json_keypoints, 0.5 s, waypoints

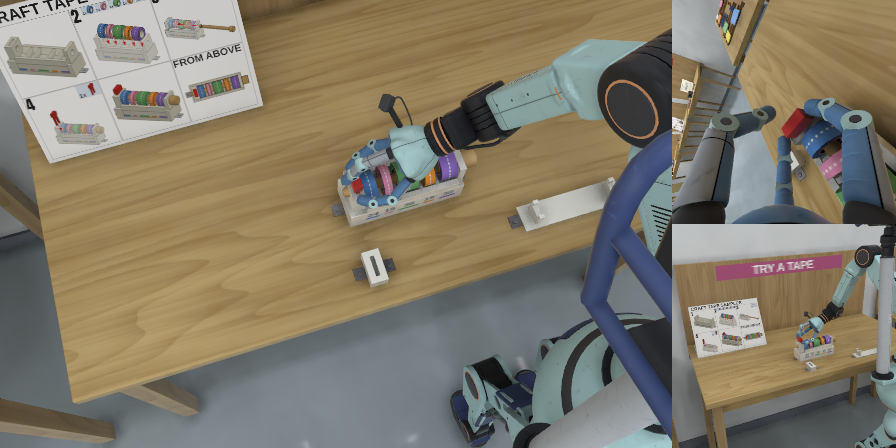R 408 342 132, 2 85 -52, 5 -52 -85, 43, tips 0 -19 147, 30 17 147, -29 17 147. Base. Camera -21 514 1189, 32 -11 -94, -29 -96 1
{"arm": {"points": [406.0, 239.8, 194.4, 406.5, 358.5, 158.3, 409.8, 325.7, 105.0], "thumb": [0.0, -19.4, 146.8], "index": [30.2, 17.0, 147.0], "middle": [-29.3, 17.2, 147.0]}, "base": [0.0, 0.0, 0.000]}

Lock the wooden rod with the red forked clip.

{"arm": {"points": [384.9, 200.4, 274.4, 383.8, 334.8, 264.0, 390.5, 270.6, 159.4], "thumb": [0.0, -58.9, 146.7], "index": [51.5, 30.2, 147.0], "middle": [-51.7, 29.4, 147.0]}, "base": [0.0, -0.1, 0.000]}
